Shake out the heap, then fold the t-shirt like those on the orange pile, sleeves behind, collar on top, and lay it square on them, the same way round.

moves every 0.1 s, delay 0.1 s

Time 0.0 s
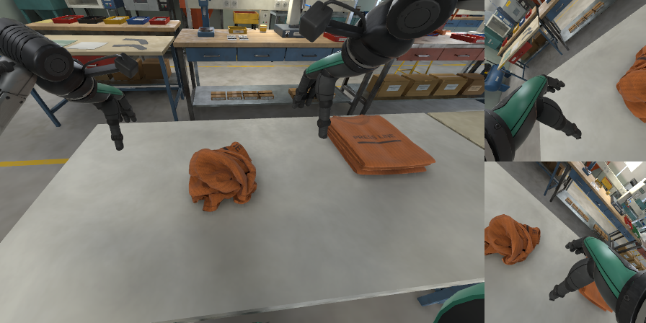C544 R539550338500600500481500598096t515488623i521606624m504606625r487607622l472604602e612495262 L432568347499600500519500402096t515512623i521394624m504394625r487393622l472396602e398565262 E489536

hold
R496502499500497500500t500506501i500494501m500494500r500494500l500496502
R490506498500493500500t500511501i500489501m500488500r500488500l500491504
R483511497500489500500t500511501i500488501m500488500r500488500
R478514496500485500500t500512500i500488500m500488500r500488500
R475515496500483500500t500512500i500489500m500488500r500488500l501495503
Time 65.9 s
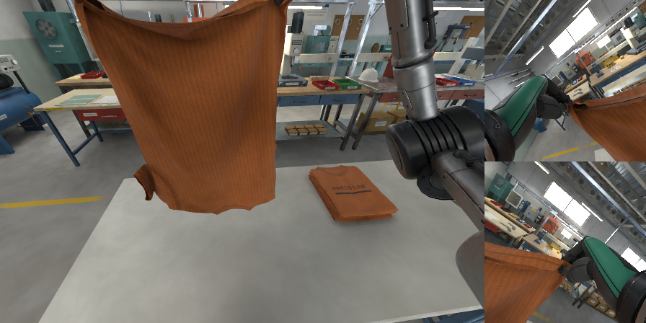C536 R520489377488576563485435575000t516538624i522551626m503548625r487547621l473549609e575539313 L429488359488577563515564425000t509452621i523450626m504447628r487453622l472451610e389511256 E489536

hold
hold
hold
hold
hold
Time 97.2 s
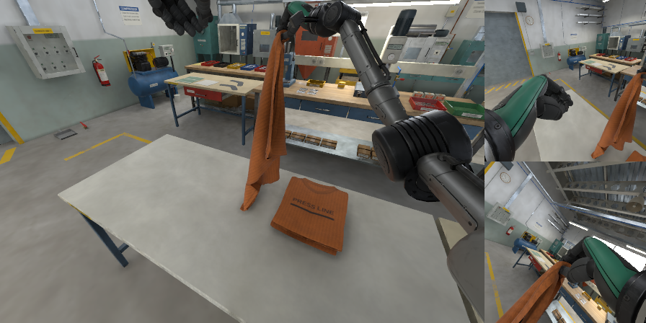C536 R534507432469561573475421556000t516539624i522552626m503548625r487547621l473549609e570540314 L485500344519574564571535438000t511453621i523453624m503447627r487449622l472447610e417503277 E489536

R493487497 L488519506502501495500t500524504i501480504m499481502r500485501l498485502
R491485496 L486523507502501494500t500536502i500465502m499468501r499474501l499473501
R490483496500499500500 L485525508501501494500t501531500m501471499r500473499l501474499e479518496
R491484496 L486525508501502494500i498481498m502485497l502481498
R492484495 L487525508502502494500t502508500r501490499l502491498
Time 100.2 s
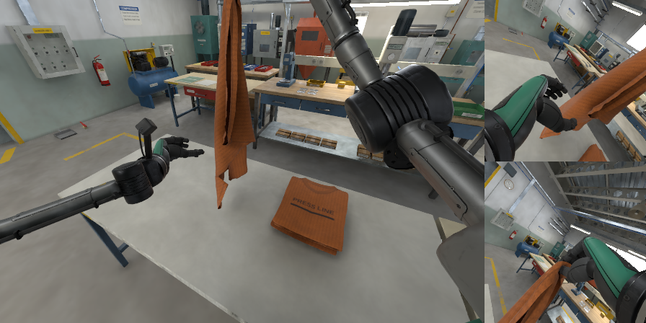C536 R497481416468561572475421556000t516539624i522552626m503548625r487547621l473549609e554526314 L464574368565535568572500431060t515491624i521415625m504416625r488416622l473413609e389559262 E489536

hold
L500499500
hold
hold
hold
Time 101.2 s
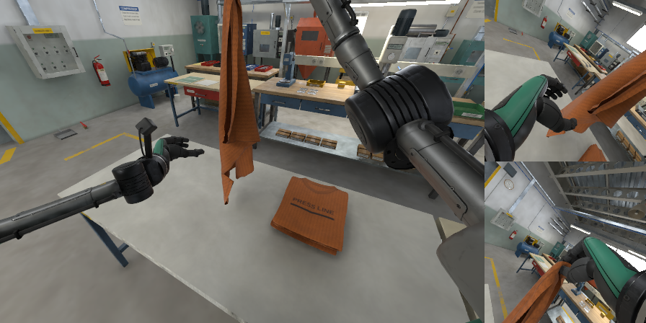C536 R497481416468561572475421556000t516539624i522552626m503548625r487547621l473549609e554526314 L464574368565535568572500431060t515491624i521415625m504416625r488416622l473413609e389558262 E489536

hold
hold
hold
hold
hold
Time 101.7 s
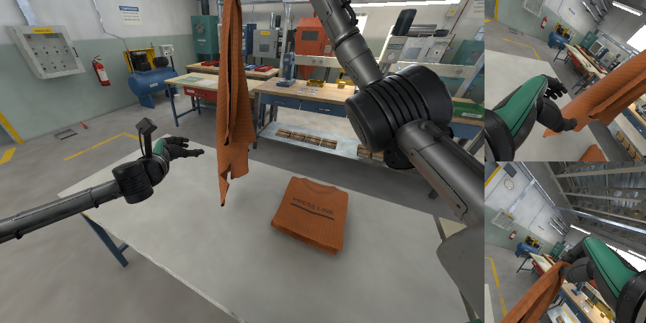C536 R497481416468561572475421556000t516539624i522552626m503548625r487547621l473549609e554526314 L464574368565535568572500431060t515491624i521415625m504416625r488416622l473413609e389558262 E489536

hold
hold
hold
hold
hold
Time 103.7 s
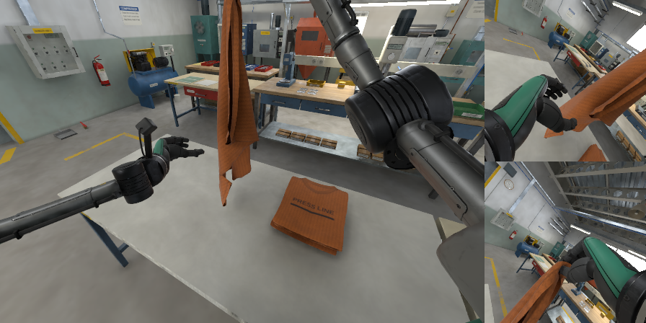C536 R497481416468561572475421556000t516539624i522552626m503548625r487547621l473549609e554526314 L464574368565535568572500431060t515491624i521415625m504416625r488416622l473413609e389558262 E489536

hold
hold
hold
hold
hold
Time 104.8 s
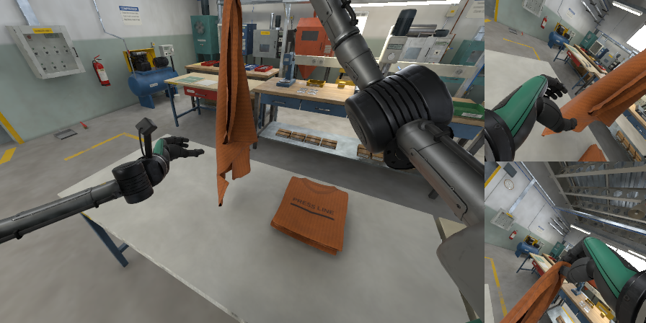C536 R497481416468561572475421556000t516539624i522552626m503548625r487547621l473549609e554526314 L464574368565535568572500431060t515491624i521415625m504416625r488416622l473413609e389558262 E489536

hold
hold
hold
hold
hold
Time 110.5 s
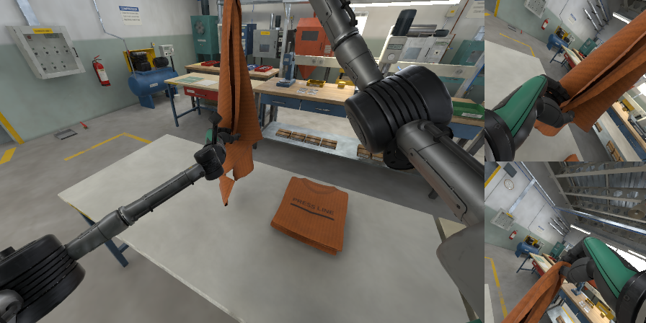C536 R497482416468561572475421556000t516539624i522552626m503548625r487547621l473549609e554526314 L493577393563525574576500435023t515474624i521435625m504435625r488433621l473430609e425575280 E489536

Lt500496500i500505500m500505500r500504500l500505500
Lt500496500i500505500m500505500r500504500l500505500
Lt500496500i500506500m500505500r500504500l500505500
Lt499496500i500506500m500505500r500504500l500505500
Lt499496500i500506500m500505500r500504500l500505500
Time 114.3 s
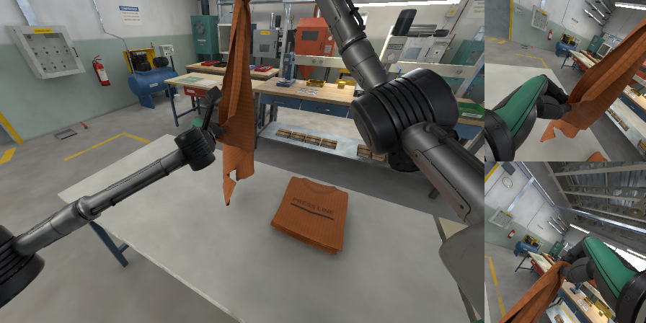C536 R504484420469561573475421556000t516539624i522552626m503548625r487547621l473549609e557527314 L485562374550549572578511438000t514458624i522449626m503452626r488453621l472451610e413567280 E489536

R509503504 L494479484496500508500
R509503505 L494478485496500507500
R510503505 L495477485497500506500
R510504505 L496477485497500506500
R510504505 L496477486496500506500e499482505
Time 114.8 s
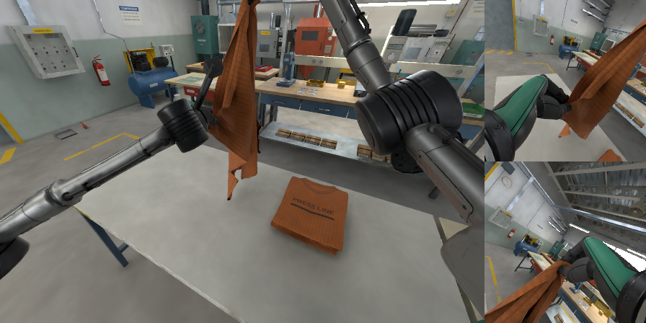C536 R509486423469561573475421556000t516539624i522552626m503548625r487547621l473549609e559528314 L482551366543559569577517438000t514458624i522449626m503452626r488453621l472451610e411560281 E489536

R510504505 L496477487496500506500e499481505
R510504505 L497476488497500506500e500482505
R510505505 L497476488497500506500
R509505505 L497475489497500506500
R509504505 L498474490496500506500
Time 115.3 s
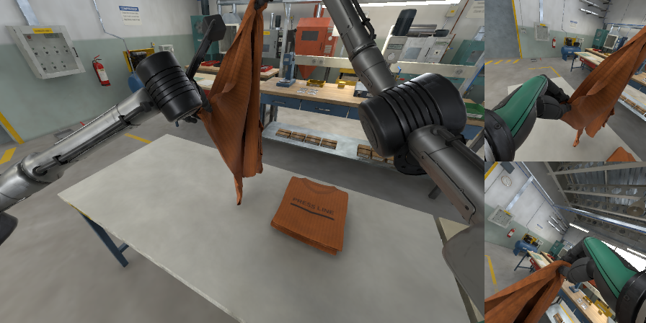C536 R514489426469562573475421556000t516539624i522552626m503548625r487547621l473549609e561529314 L479539360535567565575522437000t514458624i522449626m503452626r488453621l472451610e411551284 E489536

R509504505 L498474491496500506500
R509505505 L498474492496500506500
R509505505 L499474493496501506500
R508505504 L499473494496501506500e505478504
R508505504 L499473494497501505500e505476503
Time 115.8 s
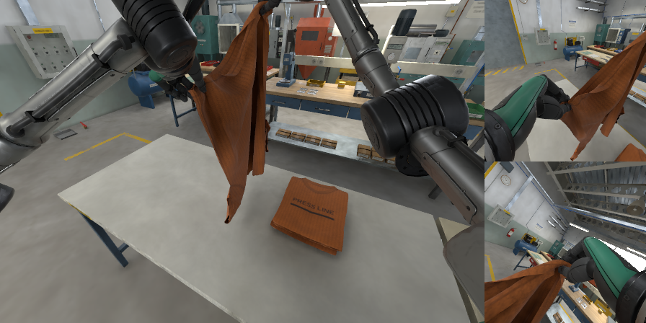C536 R519492428469561573475421556000t516539624i522552626m503548625r487547621l473549609e562529314 L478525356528575559572525435000t514458624i522449626m503452626r488453621l472451610e414540286 E489536

R507506504 L500473494497501505500
R506505504 L500473494496501505500
R506506504 L500473494496501505500
R507506504 L500473495496502505500
R507506504 L501473496497502505500e506472498
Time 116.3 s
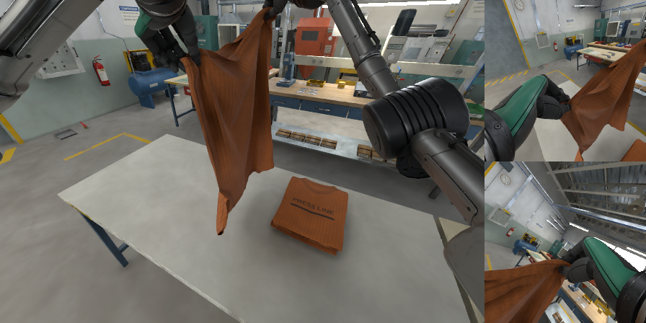C536 R523495431469562573475421556000t516539624i522552626m503548625r487547621l473549609e562530314 L478511353522581554568526431000t514458624i522449626m503452626r488453621l472451610e418529288 E489536

R506506504 L502473496497501505500e504467495
R505506503 L501473497497501505500e505465493
R505506503 L501474497496501505500e506468492
R505505502 L501478498497501504500e506475493
R503503501 L501484499e503482494
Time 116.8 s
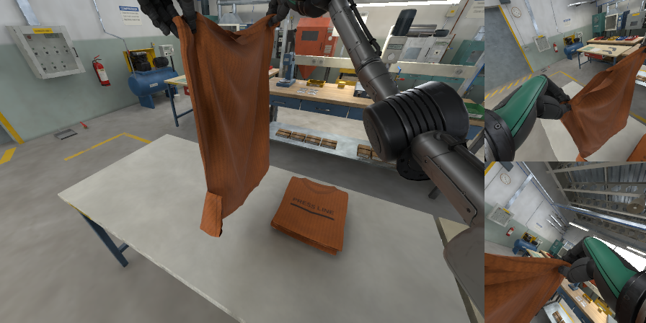C536 R526499433469562573475421556000t516539624i522552626m503548625r487547621l473549609e563531314 L478498351516586548564528429000t514457624i522449626m503452626r488453621l472451610e421512284 E489536

R502501501 L501491499499501501500
hold
hold
R499499499
hold
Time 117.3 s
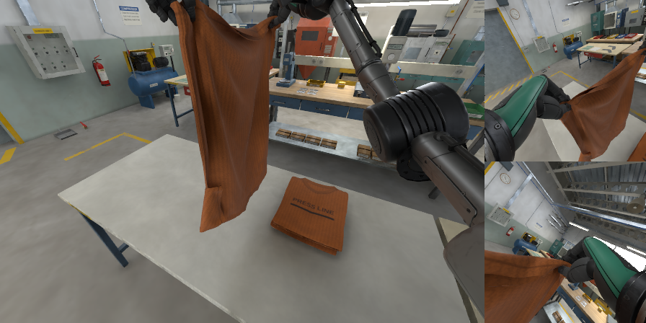C536 R526499433469561573475421556000t516539624i522552626m503548625r487547621l473549609e563531314 L479496351516587547563528428000t514457624i522449626m503452626r488453621l472451610e422510283 E489536

hold
hold
hold
hold
hold
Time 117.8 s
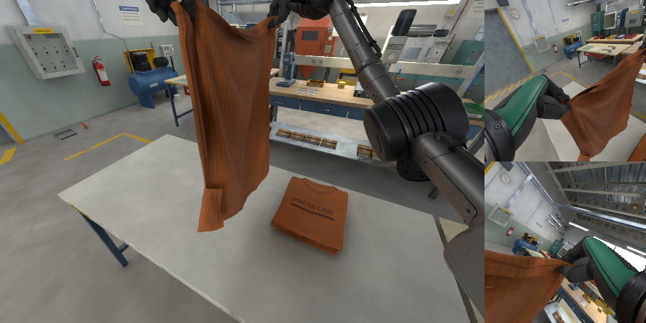C536 R526499433469562573475421556000t516539624i522552626m503548625r487547621l473549609e563531314 L479496351516587547563528428000t514457624i522449626m503452626r488453621l472451610e422510284 E489536

hold
hold
hold
hold
hold
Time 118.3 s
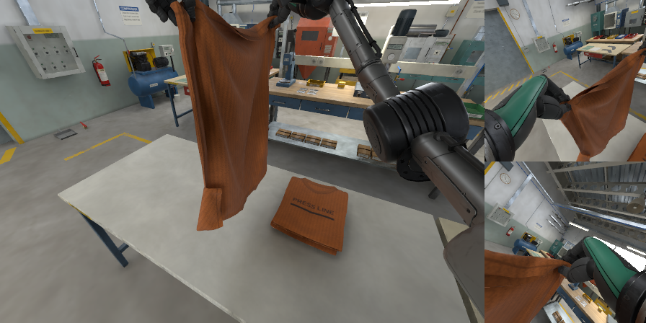C536 R526499433469562573475421556000t516539624i522552626m503548625r487547621l473549609e563531314 L478496351516587547563528428000t514457624i522449626m503452626r488453621l472451610e422510284 E489536

hold
hold
hold
hold
hold
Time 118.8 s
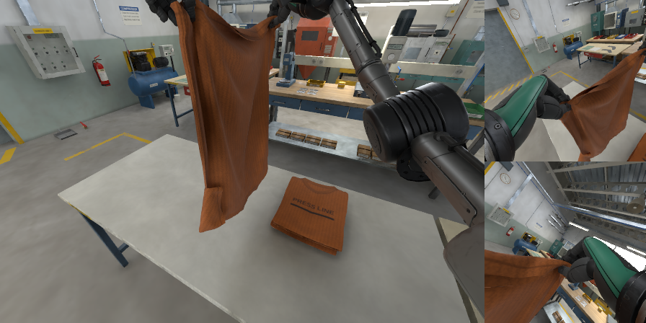C536 R526499433469562573475421556000t516539624i522552626m503548625r487547621l473549609e563531314 L478496351516587547563528428000t514457624i522449626m503452626r488453621l472451610e422510284 E489536

hold
hold
hold
hold
hold
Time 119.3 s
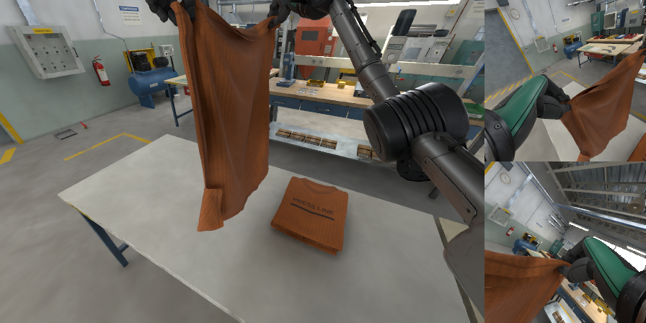C536 R526499433469562573475421556000t516539624i522552626m503548625r487547621l473549609e563531314 L479496351516587547563528428000t514457624i522449626m503452626r488453621l472451610e422510284 E489536

hold
hold
hold
hold
hold
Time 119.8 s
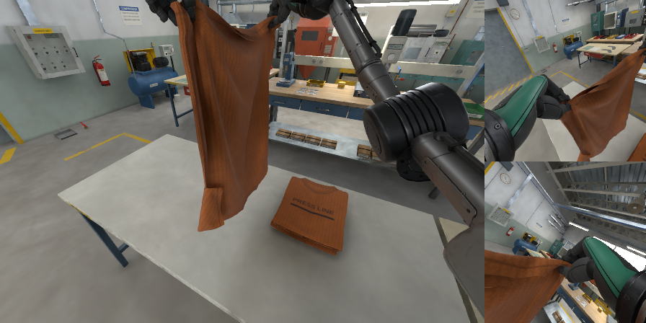C536 R526499433469562573475421556000t516539624i522552626m503548625r487547621l473549609e563531314 L479496351516587547563528428000t514457624i522449626m503452626r488453621l472451610e422510284 E489536

hold
hold
hold
hold
hold
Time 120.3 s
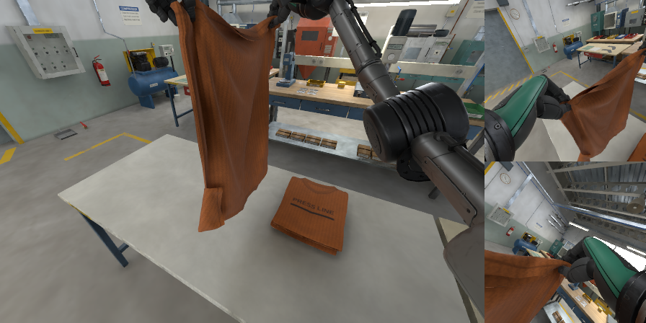C536 R526499433469562573475421556000t516539624i522552626m503548625r487547621l473549609e563531314 L479496351516587547563528428000t514457624i522449626m503452626r488453621l472451610e422510284 E489536

hold
hold
hold
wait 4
R504504498 L502505497e497498498
R507509497 L505510495501500500500e494496496
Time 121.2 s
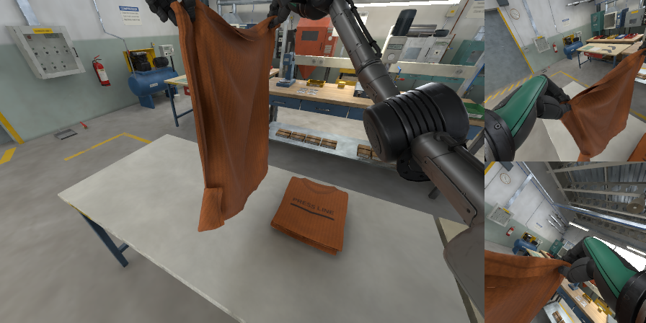C536 R526500433469561573475421556000t516539624i522552626m503548625r487547621l473549609e564532314 L479497351516587547563528428000t514457624i522449626m503452626r488453621l472451610e421510283 E489536

R511515497 L508515493e493495495
R512517496 L510519491e494495495
R513520497 L509522491e494496495
R510521497 L507523492e494498496
R506522498 L504523494e494502498
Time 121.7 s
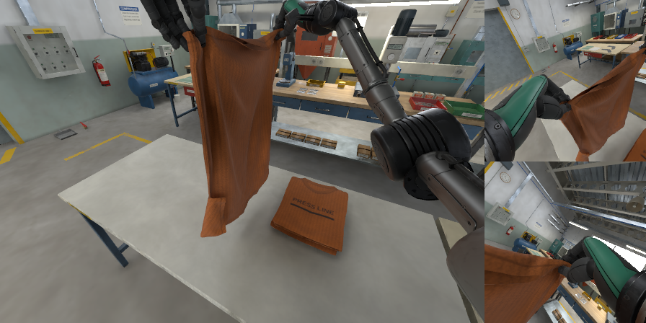C536 R532509432469562573476421556000t516539624i522552626m503548625r487547621l473549609e571542313 L483508347516586548564528428000t514457624i522449626m503452626r488453621l472451610e417508281 E489536

R503522499 L501524496e494507500
R498523501 L497524500
R493523503 L493523502
R490522504 L490522504
R487521504 L487521505
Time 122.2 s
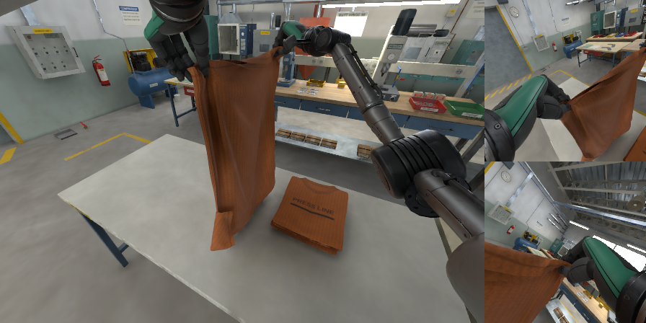C536 R531521432469562572475421556000t516539624i522552626m503548625r487547621l473549609e572550312 L481520347516586548563528428000t514457624i522449626m503452626r488453621l472451610e413513281 E489536

R486520505 L486520505499500501500
R484520505 L485519505498500501500
R484518505 L484518506497500501500
R482517506 L483517506497500501500e487507494
R482516507 L481515507498500501500
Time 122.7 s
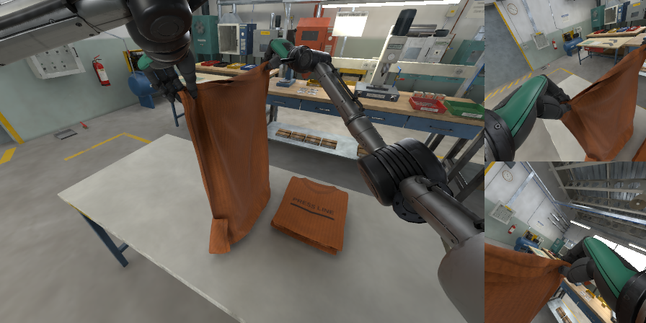C536 R522532436469562572475421556000t516539624i522552626m503548625r487547621l473549609e567553313 L473531350515588545563527427000t514457624i522449626m503452626r488453621l472451610e406519279 E489536

R481514506 L481514507498500501500
R484511504 L485511505498500501500
R488508503 L489507503
L494504501499500500500
R499500500
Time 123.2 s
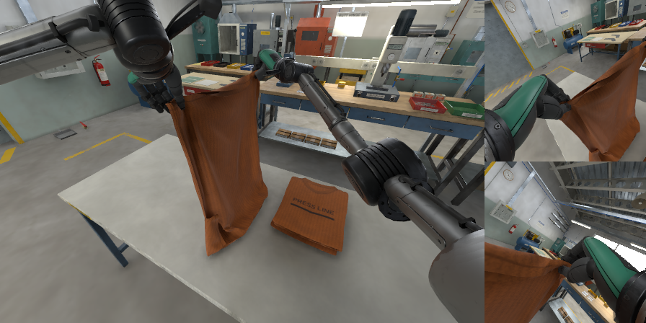C536 R515538438469562572475421556000t516539624i522552626m503548625r487547621l473549609e562553313 L466536353514590542563525426000t514457624i522449626m503452626r488453621l472451610e402523276 E489536

hold
hold
hold
L500499500
hold
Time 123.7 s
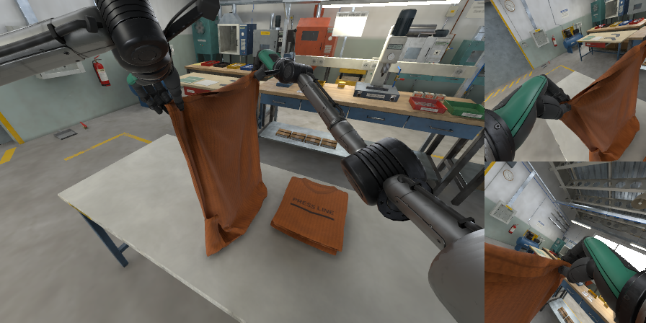C536 R515538438469561573475421556000t516539624i522552626m503548625r487547621l473549609e561553314 L466536353514590542563525426000t514457624i522449626m503452626r488453621l472451610e402523277 E489536

R500500499500500501500
hold
R501499500
hold
hold
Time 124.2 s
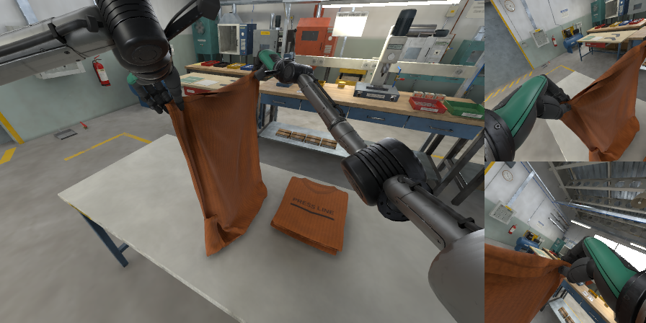C536 R515538438469561573476421556000t516539624i522552626m503548625r487547621l473549609e561553314 L466536353514590542563525426000t514457624i522449626m503452626r488453621l472451610e402523277 E489536

B501503500
B503513500
B505527499
B507540499
B510550499
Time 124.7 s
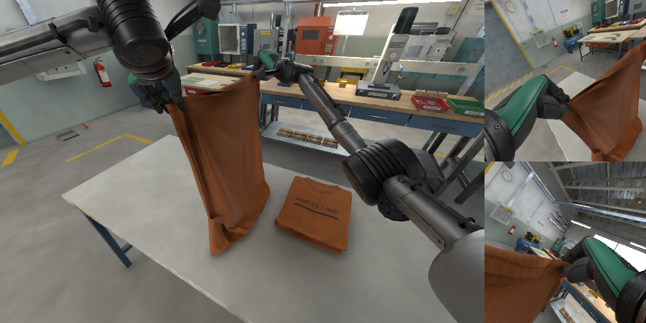C536 R515538438468561572477421556000t516539624i522552626m503548625r487547621l473549609e559553313 L466536353513590542563525426000t514457624i522449626m503452626r488453621l472451610e399523277 E489536

B511557499
B511558499
B511554499
B510547499
R507500500 B507537499
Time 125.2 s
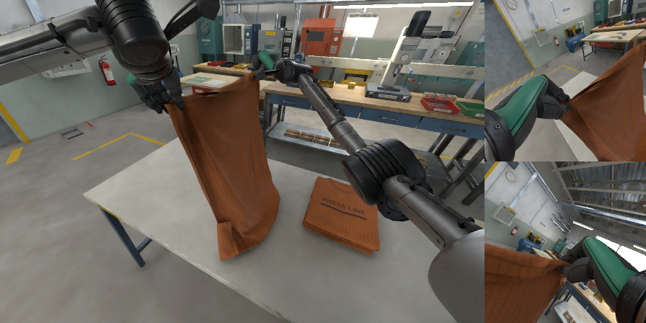C536 R515537438469561573476421556000t516539624i522552626m503548625r487547621l473549609e563553314 L466536353514590542563525426000t514457624i522449626m503452626r488453621l472451610e403523277 E489536

B504524500
B502511500
hold
hold
hold
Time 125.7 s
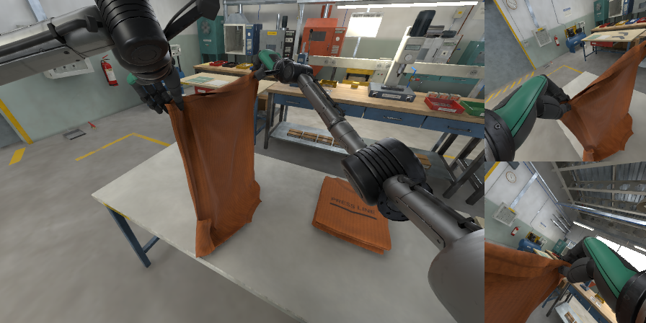C536 R515538438469561573476421556000t516539624i522552626m503548625r487547621l473549609e561553314 L466536353514590542563525426000t514457624i522449626m503452626r488453621l472451610e402523277 E489536

hold
hold
hold
hold
hold
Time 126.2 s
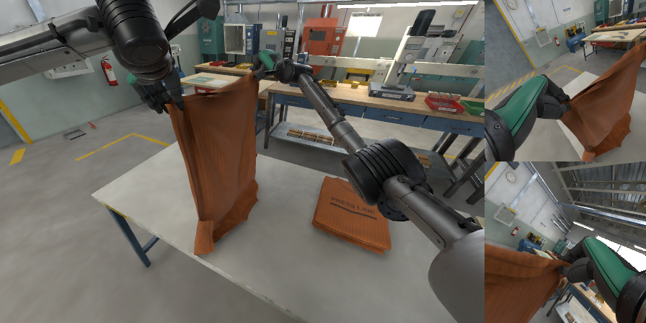C536 R515538438469561572476421556000t516539624i522552626m503548625r487547621l473549609e562553314 L466536353514590542563525426000t514457624i522449626m503452626r488453621l472451610e403523277 E489536

hold
hold
hold
hold
hold
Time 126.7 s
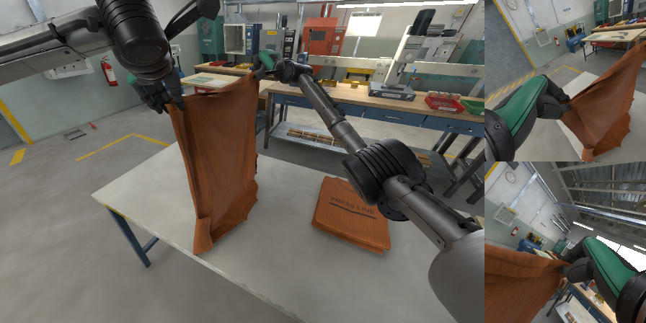C536 R515538438469561572476421556000t516539624i522552626m503548625r487547621l473549609e561553313 L466536353514590542563525426000t514457624i522449626m503452626r488453621l472451610e402523277 E489536

hold
hold
hold
hold
hold
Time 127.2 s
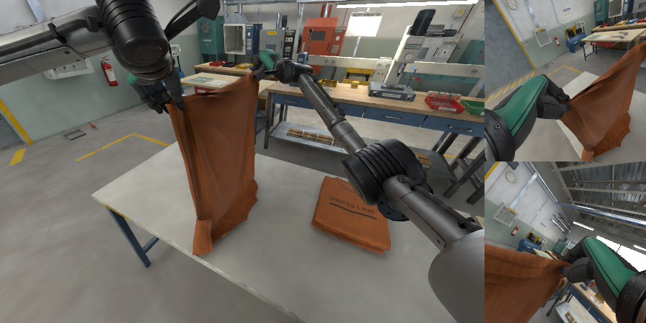C536 R515538438469561572476421556000t516539624i522552626m503548625r487547621l473549609e561553314 L466536353514590542563525426000t514457624i522449626m503452626r488453621l472451610e402523277 E489536

hold
hold
hold
hold
hold
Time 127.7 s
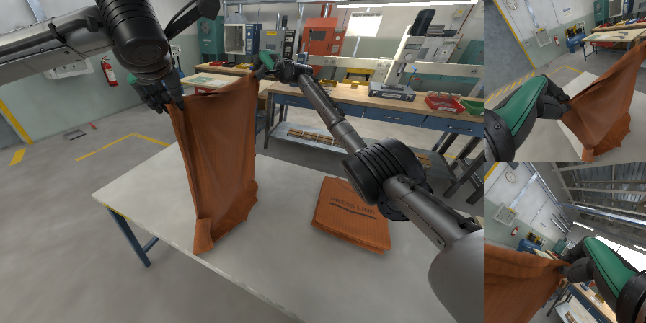C536 R515538438469561572476421556000t516539624i522552626m503548625r487547621l473549609e561553314 L466536353514590542563525426000t514457624i522449626m503452626r488453621l472451610e402523277 E489536

hold
hold
hold
hold
hold
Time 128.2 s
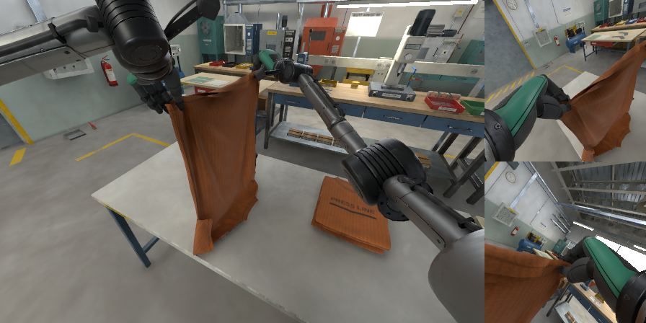C536 R515538438469561572476421556000t516539624i522552626m503548625r487547621l473549609e561553314 L466536353514590542563525426000t514457624i522449626m503452626r488453621l472451610e402523277 E489536

hold
hold
hold
hold
hold
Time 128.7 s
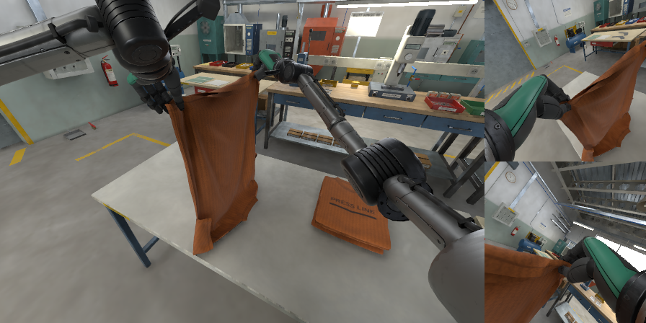C536 R515538438469561572476421556000t516539624i522552626m503548625r487547621l473549609e561553313 L466536353514590542563525426000t514457624i522449626m503452626r488453621l472451610e402523277 E489536

hold
hold
hold
hold
hold
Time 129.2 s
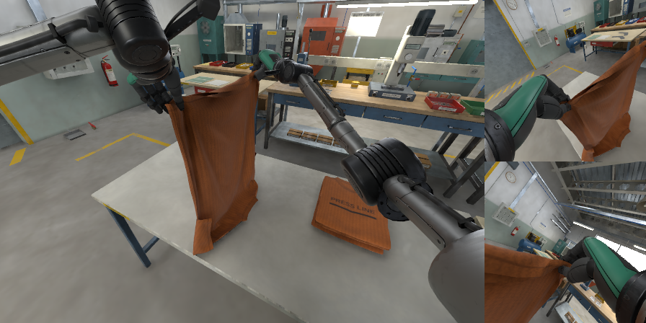C536 R515538438469561572476421556000t516539624i522552626m503548625r487547621l473549609e561553314 L466536353514590542563525426000t514457624i522449626m503452626r488453621l472451610e402523277 E489536

hold
R500500499 L500500500
R500504500e498506500 L500505500e502518505
R500512500e497515500 L500512499e504536509
R500521500e497524501 L500520500e505547510
R500526501e498528501 L499524501e506549509
R500528501e498530501 L500528501e506550509
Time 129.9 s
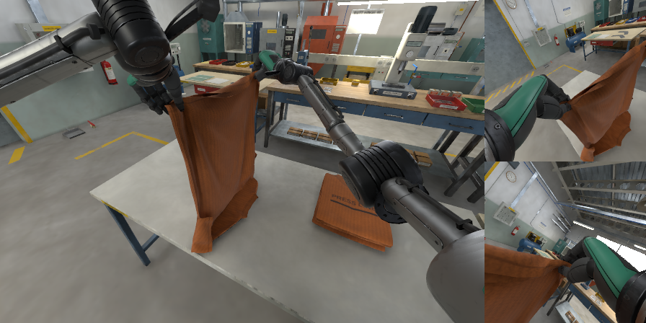C537 R516539438469561572476421557000t516539624i522552626m503548625r487547621l473549609e560555313 L466538353514590542563525426000t514457624i522449626m503452626r488453621l472451610e404533280 E489536

R500525500e498529501 L500526500e506545508
R500520499e499526501 L500521499e506538507
R500517499e500523502 L500517499e505532506
R500519499e500524502 L500519499e506533506
R501519500e500524502 L500519500e506534507
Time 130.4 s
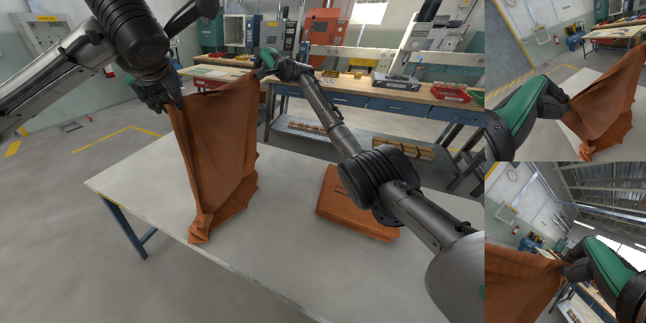C538 R516539436468561572476421556000t516539624i522552626m503548625r487547621l473549609e560557312 L467538351514590542562525426000t514457624i522449626m503452626r488453621l472451610e407542282 E489536

R500520500e500525502 L499520500e507535507
R500518500e500525503 L500519500e508535507
R500516499e500525503 L500517499e511536509
R501511499e500523504 L500511499e513534510
R501503499e499513502 L500505499e514526508
